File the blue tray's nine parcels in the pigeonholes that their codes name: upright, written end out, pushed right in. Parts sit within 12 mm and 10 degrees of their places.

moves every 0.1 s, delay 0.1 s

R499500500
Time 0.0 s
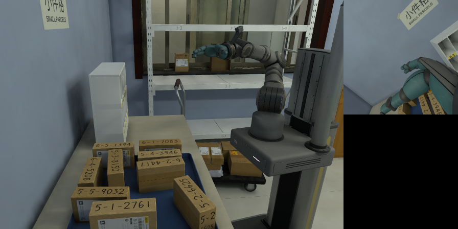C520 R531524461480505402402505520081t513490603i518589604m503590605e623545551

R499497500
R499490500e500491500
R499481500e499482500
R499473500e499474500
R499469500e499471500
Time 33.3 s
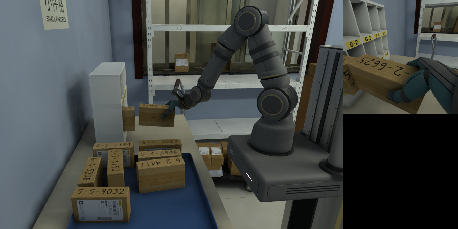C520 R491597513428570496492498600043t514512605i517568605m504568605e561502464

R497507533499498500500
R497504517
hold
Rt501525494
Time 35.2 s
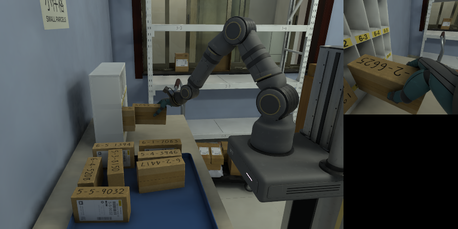C520 R479599523430571491489501599043t513512605i517568605m504568605e555507468

R454499497500500500500
R455499498
R456499497
R459499497
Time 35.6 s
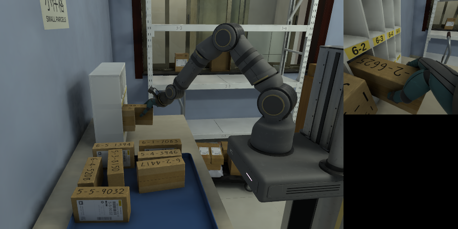C520 R461599522430571491489501599043t513512605i517568605m504568605e543514465

R464499496
R473500497
R481500497
hold
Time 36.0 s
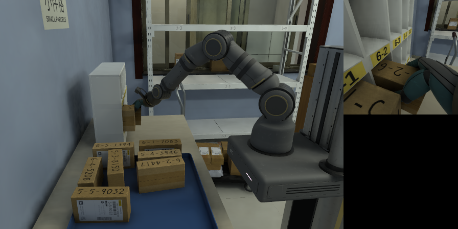C520 R450599520431571491489501599043t513512605i517568605m504568605e536519462

hold
hold
hold
Rt501513498i501492499m500496499
R499499500t500501500i501500500m500499500
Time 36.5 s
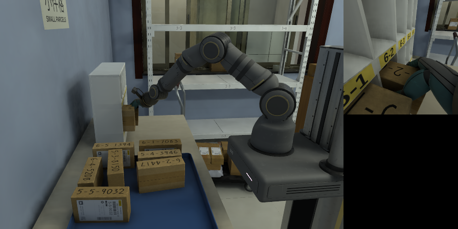C520 R448599520430571492489501599043t513512605i517568605m504568605e536520461

R499496500t500499500i500501500m500501500
R499494500t500499500i500502500m500502500
R499494500t501499500i500502500m500502500
Rt501499500i500503500m500503500
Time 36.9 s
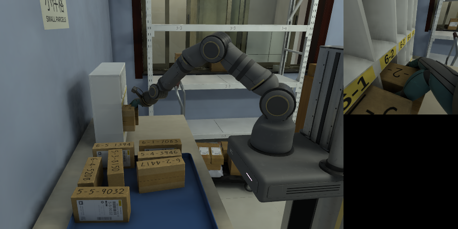C520 R448598520430571491489501599049t512509605i516570605m503570605e536519461

Rt501494499i501507500m500506500
Rt500493499i502508500m500504500
Ri501503500m500501500
Rt500495500i501498500
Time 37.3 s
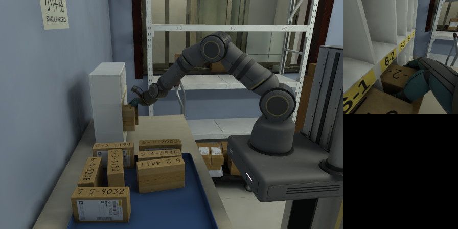C520 R448598521430571491489501599058t512505604i518577605m503575605e536519461

R501500499t501496500
R510499500
R522499502
R538499503
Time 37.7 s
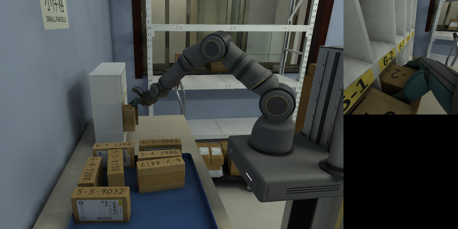C520 R451597521430571491489501599058t513503604i518574605m503574605e538517462

R549499504t500498500
R553499504t500500501
R550500504500499499500t500502500
R537503497500493499500
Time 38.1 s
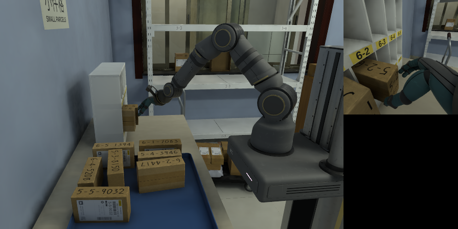C520 R465597522430571492489501599060t513502605i518574605m503574605e546512466

R522505489500486499500t500502500
R504506483500481500500
R491505481500479500500
R480504485500484500500
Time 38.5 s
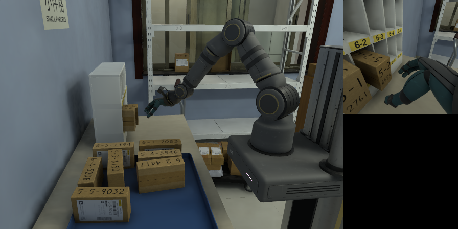C520 R472599518433572482474500597058t513504605i518574605m503574605e556509472

R473501490
R473500495
R477500496
R486500498
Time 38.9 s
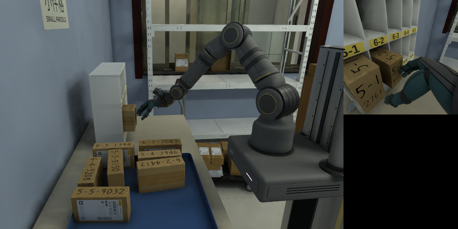C520 R464600515435572474464501593057t513504605i518574605m503574605e555512476

hold
hold
hold
Ri501503501
Ri501504501
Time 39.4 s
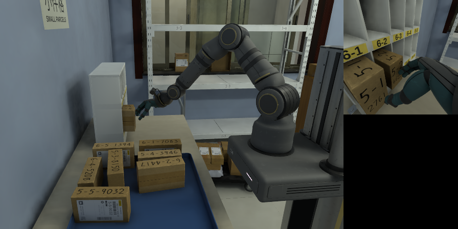C520 R462599515435572475464501593056t513504605i517572605m503574605e553513476

R503500500t499501500i501502500m500499500
R513501502500498501500i501503500
R524501502501496502500i502503500
R532500500502493503500i501500500e527494512
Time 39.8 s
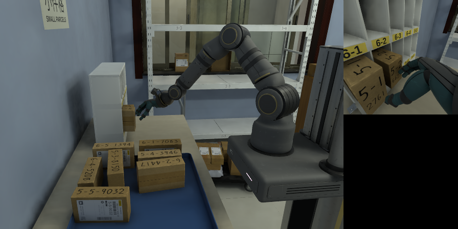C520 R464600515435571474463500593057t513505605i518574606m503574605e554513476

R530498492503489505500i500499500e528495511
R522496481504485506500
R514494472505482507500
R507493465506479507500
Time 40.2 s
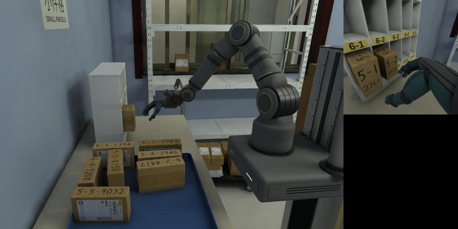C520 R474599511435569469452494587056t512505605i518574606m503573605e563511480

R503493462506478506500
R500493460506477505500
R497493460505477503500
R495494459505477502500
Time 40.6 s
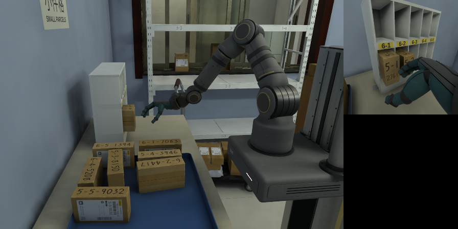C520 R475596497441567456430484570056t512505605i518574606m503573605e568510481

R493496459505477500500
R491498459504477499500
R488502460503476497500
R485505461502476496500
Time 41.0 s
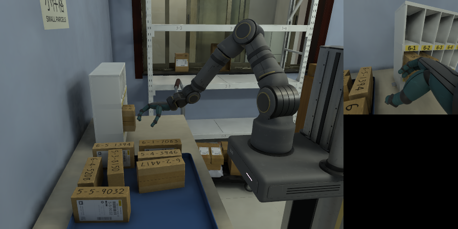C520 R473595484452570447416481551056t512505605i518574606m503573605e567510481

R481507461501477495500
R479508462501477494500
R477507462500477494500
R476505462500477493500
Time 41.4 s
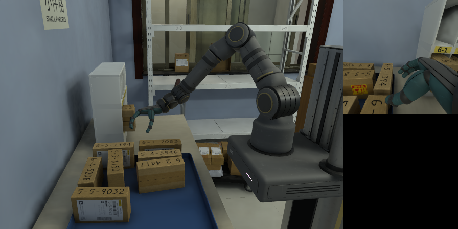C520 R468597471472573437405485526056t512505605i518574606m503573605e561513481

R475503460499477493500
R474501459498478493500
R473501457498479493500
R472500455497480493500
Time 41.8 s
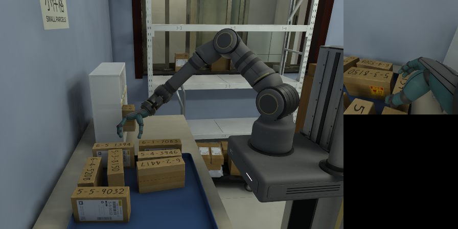C520 R459598456498573431400494497056t512505605i518574606m503573605e546520476

R473499457498483494500
R477500463498488496500e475519487
R483500473
R491500485
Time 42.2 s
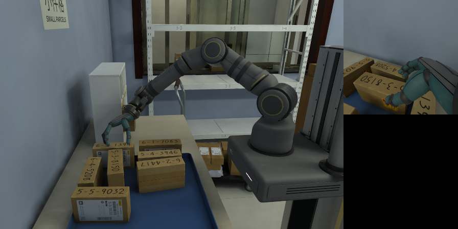C520 R452598444513571431402500481056t512505605i518574606m503573605e538525472

hold
R499499498500500500500
hold
hold
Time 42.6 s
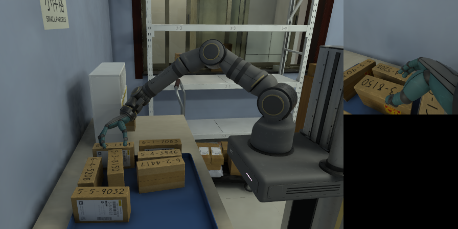C520 R451598441514571431402500480056t512505605i518574606m503573605e536526471

R502509496
R503518491500501500500
R503526489
R502527491
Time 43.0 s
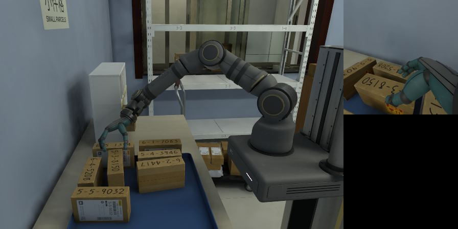C520 R452603439513571431402500481056t512505605i518574606m503573605e535528471

R502525495
R501523498
R502519500500501500500
R502517501500503500500
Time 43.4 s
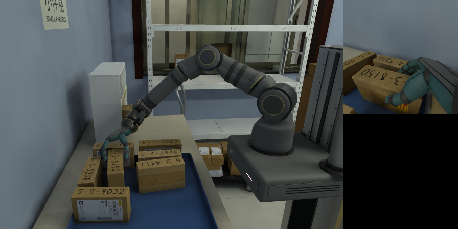C520 R452611438513571431402500481056t512505605i518574606m503573605e533532472

R502514501e500507506
R501513500t500502500i500499500m500497501e500508506
R500510500t500504500i500496500m500495501
Rm499500500
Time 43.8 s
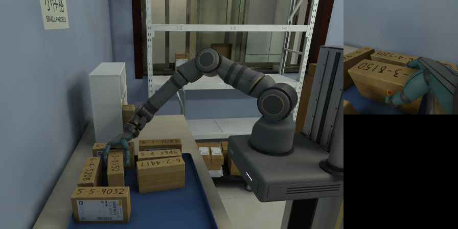C520 R453615438511571430401500484054t513506605i518573606m504572606e533534473

Rt500504500i500497500
R500501500t500504500i500496500
Rt500504500i500496500m500501500
Rt500499500i500501500m500499500
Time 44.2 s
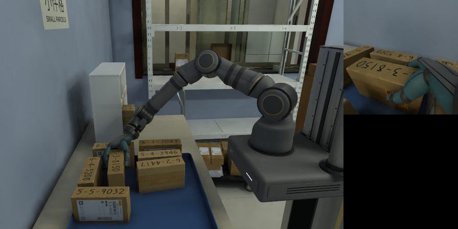C520 R452616438511571430401500484048t513510605i518569606m503572605e533535474

Rt500509499i500495499m500496499
Rt501518497i499489498m500493499
Rt502525495i499484498m500492499
Ri499485498m501494499
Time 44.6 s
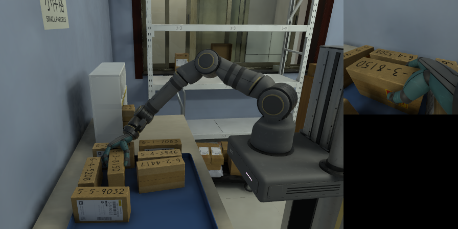C520 R452616438511571430401500483043t513512604i518567605m503568605e533535474

R500499500t502526494i500483497m501492499
R500491500
R500478500
R500459500500502500500
R501444500499504500500
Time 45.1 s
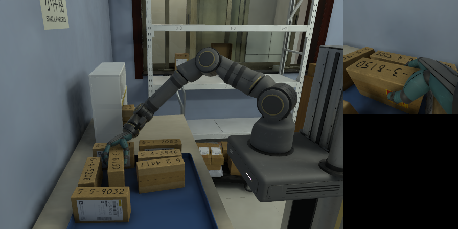C520 R452611438511571430401500484043t512512604i518567605m504568605e534531472

R502437501499508500500e525457491
R504437504498514500500
R510445513498518501500
R517456524497521501500
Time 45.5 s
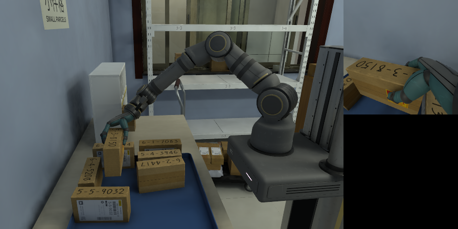C520 R453593438503570429400500495043t512512604i518567605m504568605e540520470

R525469536497523501500
R530479543497524501500
R533488548497524500500
R535493549497524500500
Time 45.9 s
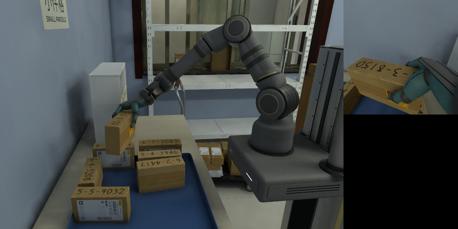C520 R460582450483568429402498521043t512512604i518567605m504568605e554507468

R535498550498524500500
R536501550498524501500
R536504549498524501500
R536507549498524500500t504525494i499483497m499493499
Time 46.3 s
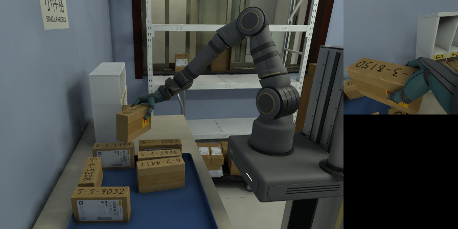C520 R471581467463566434412499548043t512512604i518567605m504568605e565501465

R535510548498524500500
R535513548498524500500
R533514549498524500500
R531514551498524500500
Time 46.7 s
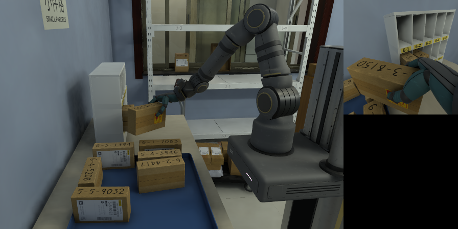C520 R483585484446564446429500570043t513512604i518567605m503568605e571499462

R527514553499524500500
R524514555499525500500e504506515
R519513558499525500500
R514511560499525500500
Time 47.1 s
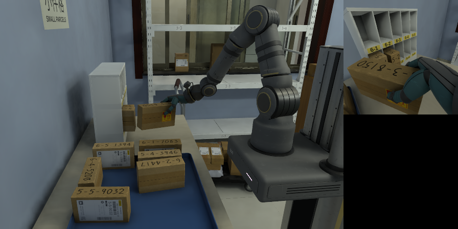C520 R491590502433564462451501587042t513512604i518567605m502568605e572499465

R509510562500524500500
R504509563500524500500
R498509562500521500500
R492508560500518501500
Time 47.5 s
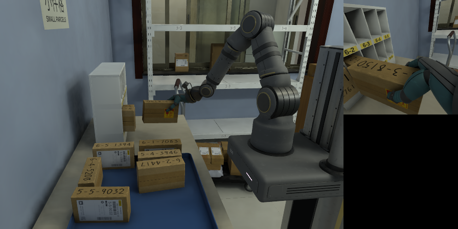C520 R494594526424563484480502598042t513512605i518567605m502568605e570504474

R486506548500512501500
R482504533501507500500
R483501517501503500500
hold
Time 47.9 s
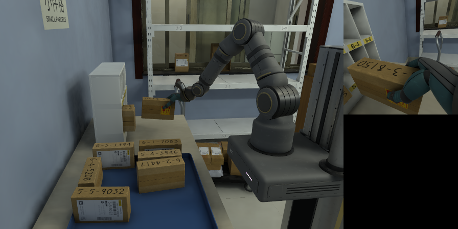C520 R490596539423563492491502600042t513512604i518567605m502568605e566509479

hold
Rt501525494m501493499
hold
hold
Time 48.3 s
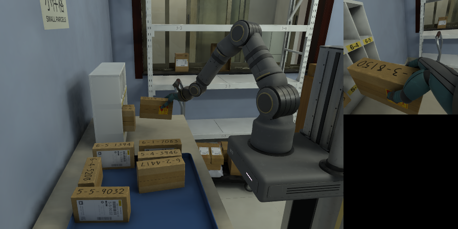C520 R488596540423563493492501600043t513512604i518567605m503568605e564510479

R492498499501499498500
R484498497502498496500
R471498496
R463499495
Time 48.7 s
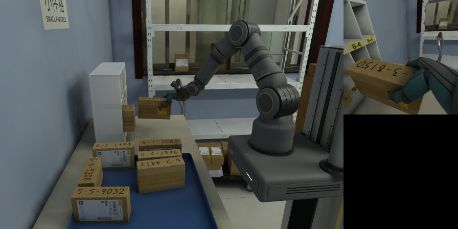C520 R484596540425566493490500600042t512512604i518567605m503568605e561511478

R456499495
R455498495
R454498496500500500500
R454498498
